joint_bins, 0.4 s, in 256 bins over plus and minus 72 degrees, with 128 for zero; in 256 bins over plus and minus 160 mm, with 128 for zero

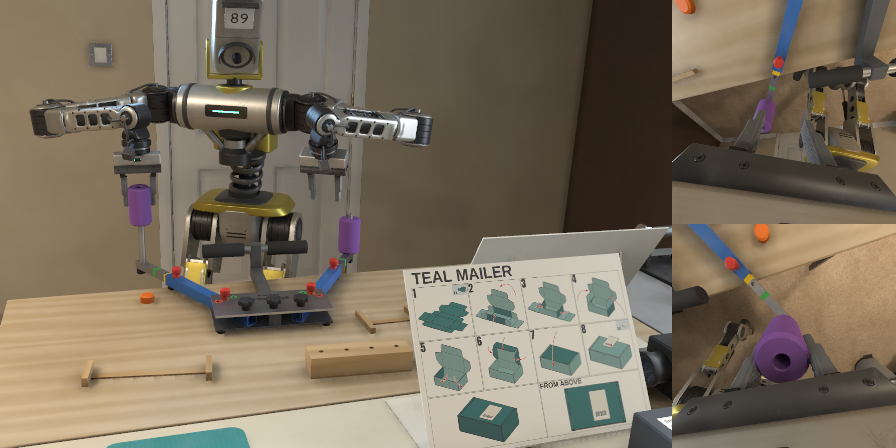R joints 81 47 -79 125 88 -96 53, 349 -145 193, 2 2 -100, 43 -90 -1, 53. L joints 78 77 -70 126 108 -111 52, 267 309 226, -35 0 -94, 0 -100 0, 50. Torso joints 419. Base. Camera 1987 640 670, -94 -17 -28, -18 98 4

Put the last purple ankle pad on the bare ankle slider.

123 128 125 128 121 132 127 122 128 128 128 128 128 128 128 117 128 128 128 128
